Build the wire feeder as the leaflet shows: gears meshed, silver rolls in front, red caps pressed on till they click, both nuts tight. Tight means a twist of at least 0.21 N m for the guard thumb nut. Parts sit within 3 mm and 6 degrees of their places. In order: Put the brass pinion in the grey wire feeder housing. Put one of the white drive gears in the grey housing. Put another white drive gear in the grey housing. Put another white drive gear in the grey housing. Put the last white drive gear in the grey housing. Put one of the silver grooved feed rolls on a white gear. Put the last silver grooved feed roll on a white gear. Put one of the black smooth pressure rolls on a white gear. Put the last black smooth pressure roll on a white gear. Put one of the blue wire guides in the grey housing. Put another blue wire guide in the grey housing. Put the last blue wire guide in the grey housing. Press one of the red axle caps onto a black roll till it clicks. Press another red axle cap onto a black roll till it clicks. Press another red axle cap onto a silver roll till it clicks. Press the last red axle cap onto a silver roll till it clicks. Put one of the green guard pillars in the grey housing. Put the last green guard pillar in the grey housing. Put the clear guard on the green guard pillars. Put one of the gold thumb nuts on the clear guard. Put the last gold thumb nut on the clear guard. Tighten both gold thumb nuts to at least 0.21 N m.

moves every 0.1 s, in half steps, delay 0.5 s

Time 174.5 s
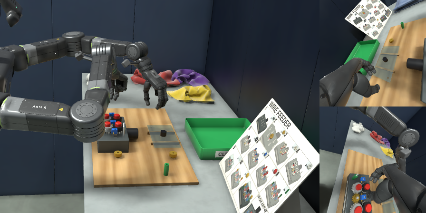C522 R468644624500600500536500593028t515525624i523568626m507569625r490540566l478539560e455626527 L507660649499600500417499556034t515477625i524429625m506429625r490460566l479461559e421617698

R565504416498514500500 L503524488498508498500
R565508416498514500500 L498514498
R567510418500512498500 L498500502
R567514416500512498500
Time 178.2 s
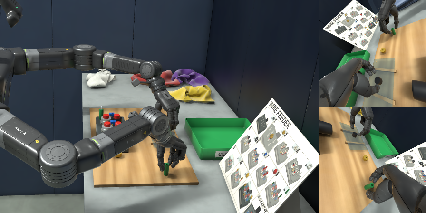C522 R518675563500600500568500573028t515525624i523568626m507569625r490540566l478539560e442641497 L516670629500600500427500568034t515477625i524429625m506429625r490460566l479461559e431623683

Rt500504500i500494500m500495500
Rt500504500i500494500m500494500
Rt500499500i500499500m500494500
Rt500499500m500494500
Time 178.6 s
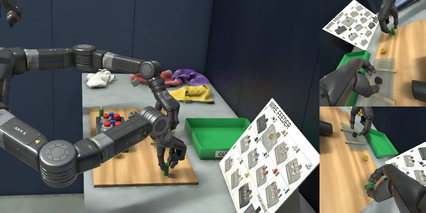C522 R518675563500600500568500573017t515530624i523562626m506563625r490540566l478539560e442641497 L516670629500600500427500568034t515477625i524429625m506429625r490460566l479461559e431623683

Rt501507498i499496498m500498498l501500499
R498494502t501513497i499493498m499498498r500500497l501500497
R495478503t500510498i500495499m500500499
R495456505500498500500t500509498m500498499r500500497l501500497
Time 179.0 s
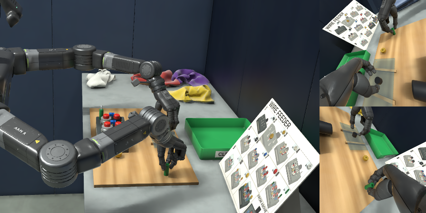C522 R518675563500600500568500573010t515533625i524557626m507557626r490540566l478539560e442641497 L516670629500600500427500568034t515477625i524429625m506429625r490460566l479461559e431623683

R487432514500494500500t501509497i499494498m500496498r500500497l501500497e511468506
R476420526500492500500t501510497m499495497
R460416543500494500500r500500497l500500498
R447422556500494500500t502510497i498494498r500500497l500500498
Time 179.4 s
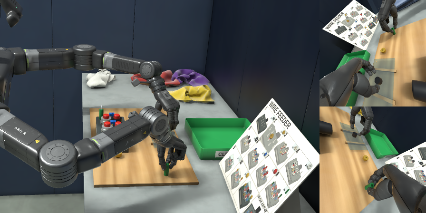C522 R518674563500600500568500573007t515534624i524557626m506557626r490540564l479539558e442640497 L516670629500600500427500568034t515477625i524429625m506429625r490460566l479461559e431623683

R436430568500492500500l500501498
R431442573500492500500t502511496i498493497r500501498l500501498
R426452576500494500500t502513496i498492497m500495498r500501498
R424460580500494500500t502514496m500494498l500501499e517478528
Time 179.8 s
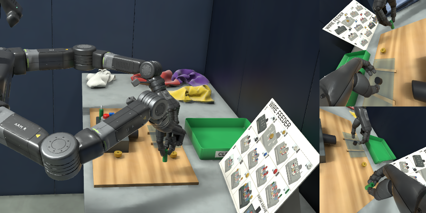C522 R513659568500600500565500576007t515535624i524556626m506556625r490540561l479539555e444634498 L516670629500600500427500568034t515477625i524429625m506429625r490460566l479461559e431623683

R423468582500494502500r500501499l500501499
R423478582500492502500
R431488573500492500500i498491497m500494497r499501499l500501499
R444498560500494500500
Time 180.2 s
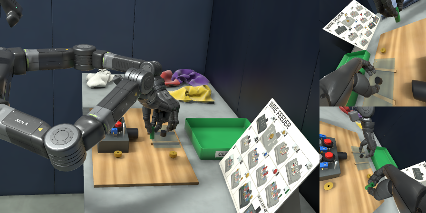C522 R500647582500600500561500579006t515535624i524556626m506556625r490540558l479540552e447630502 L516670629500600500427500568034t515477625i524429625m506429625r490460566l479461559e431623683

R463512539500494500500
R477520524r500502499
R488516510
hold
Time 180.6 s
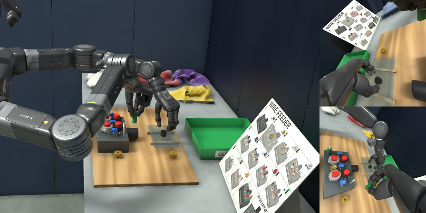C522 R484643598500600500557500582006t515535624i524556626m506556625r490541557l478541551e450626509 L516670629500600500427500568034t515477625i524429625m506429625r490460566l479461559e431623682

hold
R498498500
R498498500500498500500
hold
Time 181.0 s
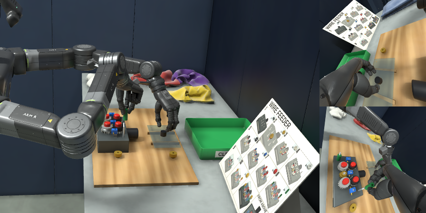C522 R479646603500600500555500583006t515535624i524556626m506556625r490543556l478542551e451628512 L516670629500600500427500568034t515477625i524429625m506429625r490460566l479461559e431623682

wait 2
L496500501
R496498499 L496504501
R496500501 L496506501
R496504501 L498508502
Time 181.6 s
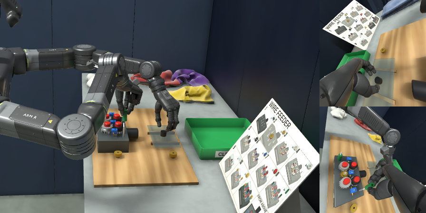C522 R479646603500600500554500584006t515535624i524556626m506556625r490543556l478542551e451628512 L516670629500600500427500568034t515477625i524429625m506429625r490460566l479461559e431623683

R496508501 L498508502
R498510500 L498508500
R498510500 L498506500
R498510500 L498508500
R498510500 L498508500
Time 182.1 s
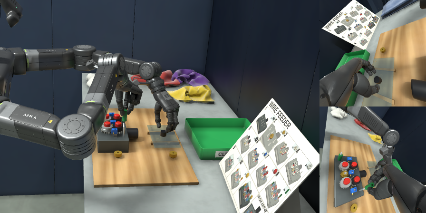C522 R479647604500600500554500584006t515535624i524556626m506556625r490543556l478542551e451628512 L516672630500600500427500568034t515477625i524429625m506429625r490460566l479461559e430624683

R498508500 L496508499
R498508500t501514495i498491496m500495497 L498506500
R498508500 L498508502
R498510502
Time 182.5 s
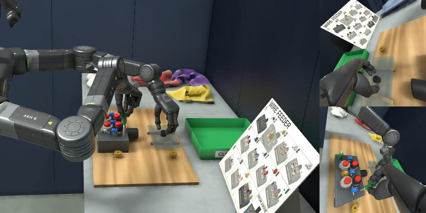C522 R479649603500600500554500584006t515535624i524556626m506556625r490543556l478542551e451630512 L516674630500600500427500568034t515477625i524429625m506429625r490460566l479461559e430625683

R498510502
R498510502 L498498500
R498510500
R498510500
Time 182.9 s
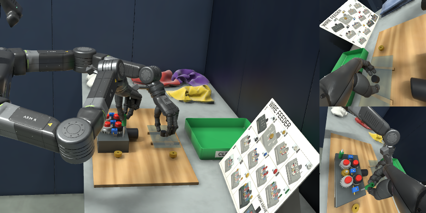C522 R479651603500600500554500584006t514535624i524556625m506557625r490543556l478542551e451631511 L516676630500600500427500568034t515477625i524429625m506429625r490460566l479461559e430626683

R498508502t502509497i499494498m500497499
R498508502
R498510502
R498510502t502511497i498493498m500496499
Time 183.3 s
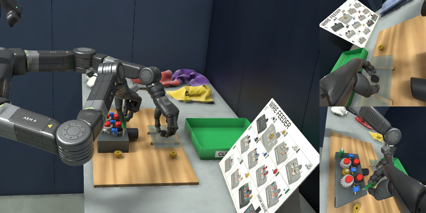C522 R479654603500600500554500584006t514535624i524555625m506557625r490543556l478542551e450633511 L516676630500600500427500568034t515477625i524429625m506429625r490460566l479461559e430626683

R498510502e498500498
R498510502
R498508502
R496510501
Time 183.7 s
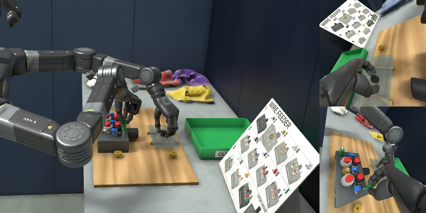C522 R479656603500600500555500584007t514534624i524555625m506557625r490543556l478542551e450634511 L516676630500600500427500568034t515477625i524429625m506429625r490460566l479461559e430626683

R498510502
R498510502
R498508502t503512496
R498508502
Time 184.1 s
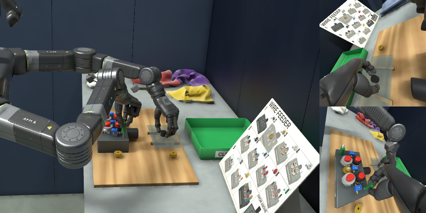C522 R479658603500600500554500584007t514534624i523555626m506556626r490543556l478542551e450634510 L516676630500600500427500568034t515477625i524429625m506429625r490460566l479461559e430626683

R498510502
R498508502t504512496
Rt504514496i498493497m500496498
Rt504515495i498492496m500495497
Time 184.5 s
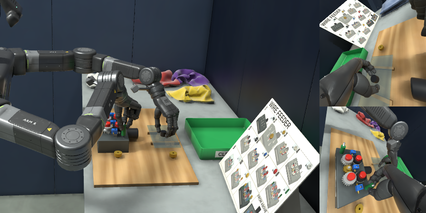C522 R479661603500600500554500584007t514534624i523555626m506556626r490543556l478542551e449635510 L516676630500600500427500568034t515477625i524429625m506429625r490460566l479461559e430626683

hold
Ri499492497m500496498
Rt502511497i499494498m500497499 Lt500496500i500503500m500502500
Rt501504499i499498499m500499499 Lt500494500i500505500m500505500
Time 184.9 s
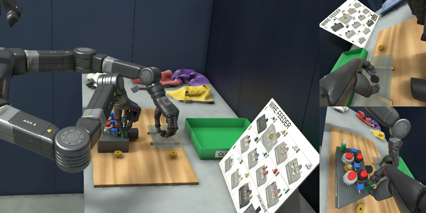C522 R479662603500600500554500584007t515534624i523555626m506556625r490543556l478542551e449636509 L516676629500600500427500568034t515477625i524429625m506429625r490460566l479461559e430626683

Rt500499500i499501500m500501500 Lt500494500i500505500
Rt500499500i500501500m500501500 Lt500494500i500505500m500505500
Rt500498500i500502500m500502500 Lt500495500i500505500m500505500
R498498500t500498500i500502500m500502500 Lt500500499i500505500m500505500
